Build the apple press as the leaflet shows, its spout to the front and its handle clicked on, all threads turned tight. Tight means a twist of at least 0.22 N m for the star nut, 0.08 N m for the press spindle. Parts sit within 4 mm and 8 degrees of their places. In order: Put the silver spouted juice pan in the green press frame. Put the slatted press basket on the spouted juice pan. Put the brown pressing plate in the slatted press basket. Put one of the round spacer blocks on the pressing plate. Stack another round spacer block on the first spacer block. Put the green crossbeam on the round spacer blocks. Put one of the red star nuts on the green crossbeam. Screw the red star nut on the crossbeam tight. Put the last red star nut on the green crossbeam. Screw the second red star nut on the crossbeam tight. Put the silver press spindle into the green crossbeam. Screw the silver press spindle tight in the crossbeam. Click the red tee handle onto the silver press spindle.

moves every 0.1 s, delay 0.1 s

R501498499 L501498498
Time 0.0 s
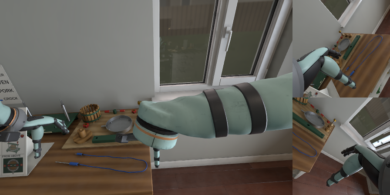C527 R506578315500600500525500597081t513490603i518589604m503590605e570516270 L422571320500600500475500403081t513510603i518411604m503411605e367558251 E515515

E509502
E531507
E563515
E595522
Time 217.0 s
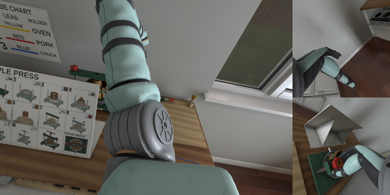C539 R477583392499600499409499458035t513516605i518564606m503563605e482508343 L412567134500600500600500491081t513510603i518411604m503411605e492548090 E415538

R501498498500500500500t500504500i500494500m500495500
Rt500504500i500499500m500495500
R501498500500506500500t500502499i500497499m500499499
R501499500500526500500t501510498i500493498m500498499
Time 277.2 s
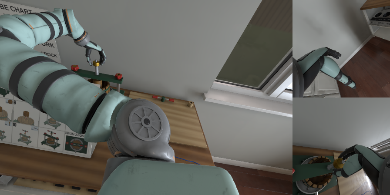C538 R449573395500600499569501572034t513516604i518563605m503563605e434529304 L412567134500600500600500492081t513510603i518411604m503411605e493548091 E415538

R502499501500452500500
R503499500500452500500
R502499500500451500500e540445519
R502499501500451500500
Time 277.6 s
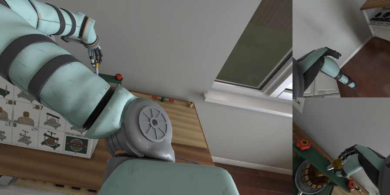C538 R449573395501600500492500600034t513516604i518563605m503563605e446505304 L412568134500600500600500491081t513510603i518411604m503411605e492548091 E415538

R501499501500451501500
R500499501499451501500
R500499501499451501500
R501499501500451501500e537497537
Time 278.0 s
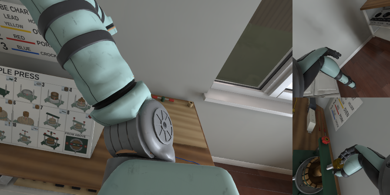C538 R448573395501600500426501568034t513516604i518563605m503563605e464495319 L412567134500600500600500491081t513510603i518411604m503411605e492548091 E415538

R501499500500451501500
R501499500499451501500
R501499500499451500500
R502499500499461500500t500505500i500496500m500495500
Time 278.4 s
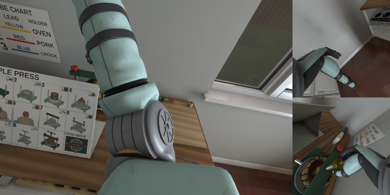C538 R448573395500600501400500499034t513516604i518563605m503563605e476500334 L412568134500600500600500491081t513510603i518411604m503411605e492548091 E415538

R503499500499480500500
R502498499499493500500i500496500
Rt500504500i500496500m500495500
Rt500499500i500501500m500495500
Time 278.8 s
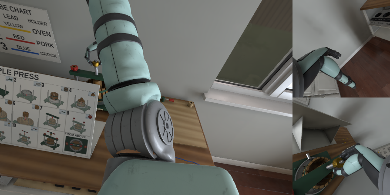C538 R448573395501600500404500471027t513519604i518559605m503558605e478503338 L412568134500600500600500491081t513510603i518411604m503411605e492548090 E415538

Rm500495500
R501499500500511501500t501505499i499497499m500499499
R501499500500531501500t501513497i499492498m500497498e490484480
R501498499501545500500t502519495i499488497m500496498
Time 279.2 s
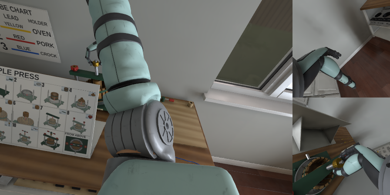C539 R448573395500600499401500484025t513519604i518559605m503555605e476500334 L412567134500600500600500491081t513510603i518411604m503411605e492548090 E415538

R501497498501549499500t502520494i500488497m500495498
R501498498500549500500i500488497m501495498e472489465
R500498499500548500500i500487497m501494498
R500498499500548499500t505519494
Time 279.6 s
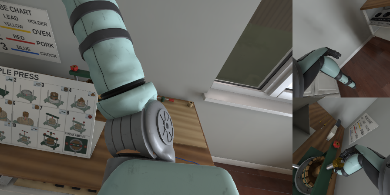C538 R448573395500600500412500547022t511522604i518558605m503555605e468495323 L412568134500600500600500492081t513510603i518411604m503411605e492548091 E415538

R500498499500549499500e460513463
R500498499501549500500
R499498499501549500500
R499498499500549500500
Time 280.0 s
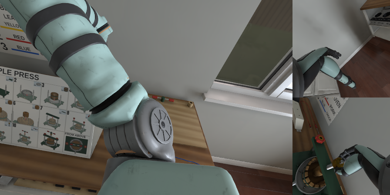C538 R449574395500600499477501597022t511522604i519557605m504554605e446505304 L412568134500600500600500492081t513510603i518411604m503411605e492548091 E415538

R498498500500548499500
R498498500500548499500
R499499500501549499500
R499499501501549499500t507520494
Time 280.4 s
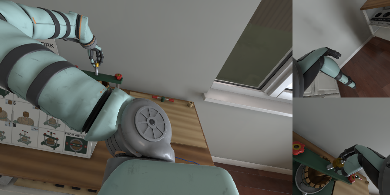C538 R449574394499600499541501591022t510522604i519557605m504555605e435523300 L412568134500600500600500492081t513510603i518411604m503411605e492548091 E415538

R499499501500549499500e503517527
R499499501500549500500
R499499502500549500500
R500498502500539499500t503510498i499493498m500497499
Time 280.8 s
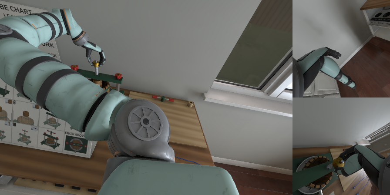C538 R448573394499600500596501530021t512522604i519558605m504555605e438531315 L412567134500600500600500492081t513510603i518411604m503411605e492548091 E415538

R501498503500520499500t499499500i500499500m500499500e514494521
R501498502500507500500t500499500i500501500m500501500
Rt501498500m500501500
Rt501498500i500502500m500502500
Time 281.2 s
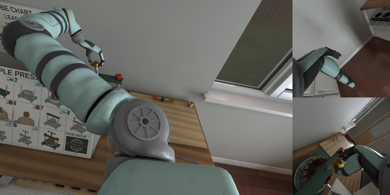C538 R448574394501600500600499502025t510520604i519560606m503557605e441530321 L412568134500600500600500491081t513510603i518411604m503411605e492548091 E415538

Rt501497500i500502500
Rt501495500i500504500m500505500
Rt501497500i499502500m501506499
Rt501498500m500504499
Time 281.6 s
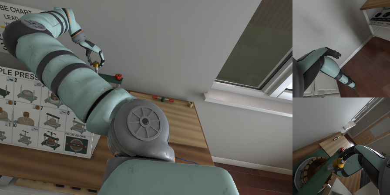C538 R448574394500600500600500502032t511517604i519562606m503560606e441530321 L412568134500600500600500491081t513510603i518411604m503411605e492548091 E415538

R501499500500489501500t501500500
R501499500499469501500
R501499499500456500500
R501498498501451500500m500500501e485498460
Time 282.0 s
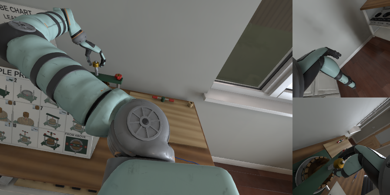C539 R448574395499600499597501524034t512516604i518563606m503563605e437531315 L412568134500600500600500491081t513510603i518411604m503411605e492548090 E415538

R502497499501450500500
R503498500500451499500
R502498501500451499500e509466488
R502499501501451500500
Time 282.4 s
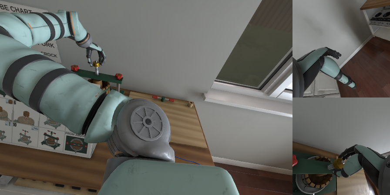C538 R448573395500600499546501589034t512516604i518563606m503563606e436521301 L412568134500600500600500492081t513510603i518411604m503411605e493548091 E415538

R502499500501451501500
R502499500500451500500
R502499501500451500500
R501499501499450501500e551466536
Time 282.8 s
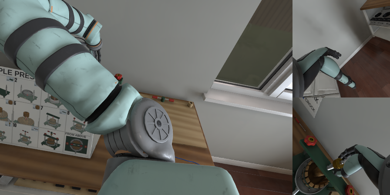C538 R449574395501600500473500596034t512516604i518563606m503563606e453499309 L412568134500600500600500491081t513510603i518411604m503411605e492548091 E415538

R500499501499450501500
R500499501500451501500
R500499500500461501500t501505501i500494500m500494500e531499530
R501499500499479501500t501505501
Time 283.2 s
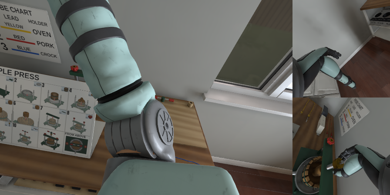C538 R448574395501600501415500553034t512516604i518563606m503563606e469494323 L412568134500600500600500491081t513510603i518411604m503411605e492548091 E415538

R501499499499492501500t500505500i500494500m500494500
R501498499i500499500m500494500
Rt500501499m500494499
Rm500496499
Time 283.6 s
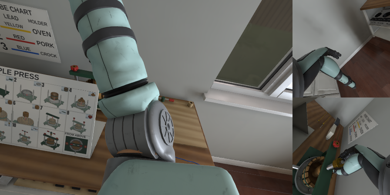C538 R448574395500600500409500542025t512519605i518559606m503556606e472494325 L412568134500600500600500491081t513510603i518411604m503411605e492548091 E415538

R501498500500512500500t501511498i500491498
R501498499500533500500t502519495i499487496m501495497
R501498498500547500500t502522494i499485496m501494498
R500498498500552500500t502522493m500494497e456514462
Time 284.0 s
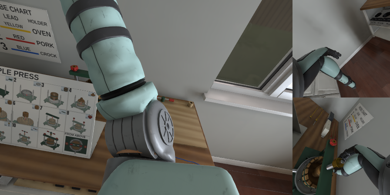C539 R448574395500600500422500563023t512520605i518557606m503555605e466493319 L412567134500600500600500491081t513510603i518411604m503411605e492548090 E415538

R500498499501552499500t503523492i499484495m500493497
R500498499501552499500t504526491i499482494m500492497
R500498500500552500500t505527490i499481493m501492497
R500499500500552500500
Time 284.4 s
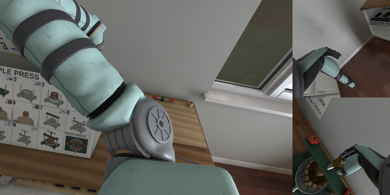C538 R449574394500600499490501600022t511522604i517557606m503555605e446505304 L412567134500600500600500492081t513510603i518411604m503411605e492548091 E415538

R500499500501545499500
R500498500501531499500
R500498500501520499500e496514504
R500498500500517499500
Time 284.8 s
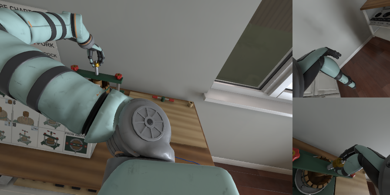C538 R449574394500600500552500585022t511522604i517557605m503555605e434526301 L412567134500600500600500491081t513510603i518411604m503411605e492548091 E415538

R500498500500517500500
R500498501500517500500
R500498501500517500500
R500498501500517500500
